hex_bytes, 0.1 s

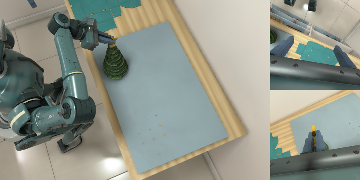R -98 792 489, 76 64 11, 15 0 -99, 8. L -450 771 689, 0 100 0, -58 0 82, 110. Base. Camera 1116, 0 94 33, 100 0 0

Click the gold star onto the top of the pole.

7E27D58088177FD7E8FFF800800800800800800000800800800
